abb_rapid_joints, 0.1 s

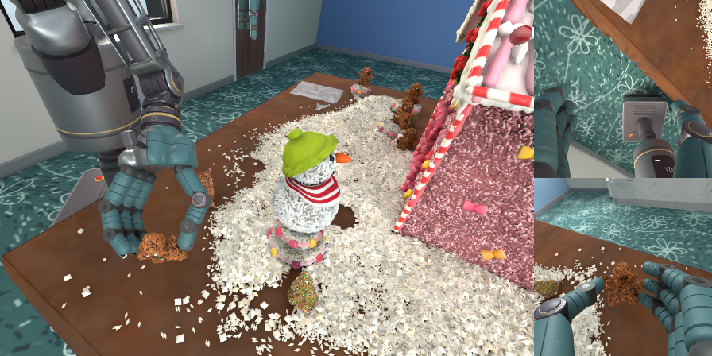R joints 54 37 8 118 -126 58 -100, 398 -842 877, -3 -79 -62, -97 18 -19, 78, tips 0 -53 232, 37 51 234, 0 53 234, -37 47 235. L joints -17 33 -25 91 -8 58 90, 715 266 1084, 0 0 -100, 0 -100 0, 202, tips 0 120 232, 37 -117 234, 0 -117 234, -37 -117 234. Torso joints 109. Camera 529 -1197 1307, 17 76 -62, 98 -17 6
T_ROB_R: MoveAbsJ [53.9,36.6,8.1,118.0,-126.5,58.3,-99.9], vmax, fine, tool0;
T_ROB_R: g_MoveTo 78.1;
T_ROB_R: Set_thumb [0.0,-53.4,231.7];
T_ROB_R: Set_index [36.8,51.1,234.3];
T_ROB_R: Set_middle [0.0,53.0,234.4];
T_ROB_R: Set_ring [-36.8,47.0,234.6];
T_ROB_L: MoveAbsJ [-17.1,32.7,-24.8,90.7,-8.2,57.8,90.4], vmax, fine, tool0;
T_ROB_L: g_MoveTo 201.7;
T_ROB_L: Set_thumb [0.0,119.5,231.8];
T_ROB_L: Set_index [36.8,-116.9,234.5];
T_ROB_L: Set_middle [0.0,-116.9,234.5];
T_ROB_L: Set_ring [-36.8,-116.9,234.5];
Set_torso [109.2];

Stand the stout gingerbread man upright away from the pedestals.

T_ROB_R: MoveAbsJ [52.2,40.5,4.9,120.5,-134.9,67.6,-96.9], vmax, fine, tool0;
T_ROB_R: g_MoveTo 63.4;
T_ROB_R: Set_thumb [0.0,-47.5,230.8];
T_ROB_R: Set_index [36.9,51.7,234.2];
T_ROB_R: Set_middle [0.0,48.0,233.6];
T_ROB_R: Set_ring [-36.9,43.2,234.0];
T_ROB_L: MoveAbsJ [-17.0,32.8,-24.8,90.6,-8.2,57.8,90.3], vmax, fine, tool0;
